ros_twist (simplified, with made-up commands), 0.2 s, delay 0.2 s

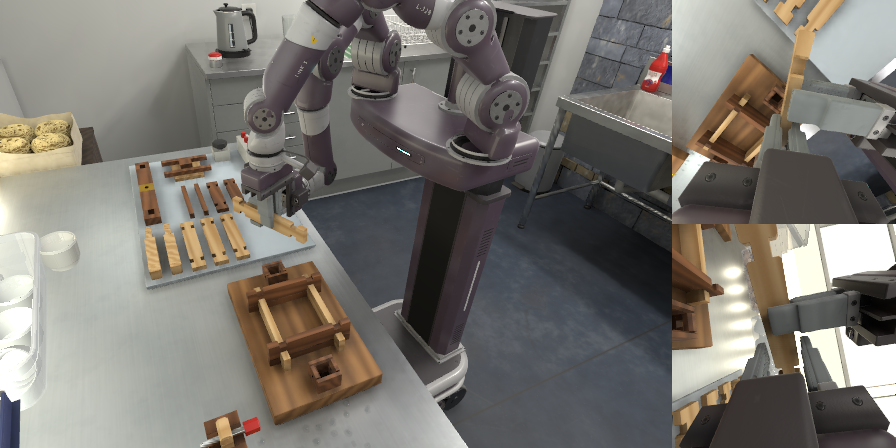R 468 5 177, 90 43 1, -1 0 100, 42. L 458 48 181, -1 0 -100, -90 -43 1, 11. Base. Camera 714 712 673, -43 -69 -58, -86 50 4

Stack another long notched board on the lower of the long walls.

right_twist: {linear: {x: -0.004, y: -0.108, z: -0.049}, angular: {x: -0.29, y: 0.77, z: -0.25}}
right_gripper: {position: 0.042}
left_twist: {linear: {x: 0.029, y: 0.067, z: -0.018}, angular: {x: 0.02, y: -0.03, z: -0.20}}
left_gripper: {position: 0.000}
cmd_vel: {linear: {x: 0.000, y: 0.000}, angular: {z: 0.00}}
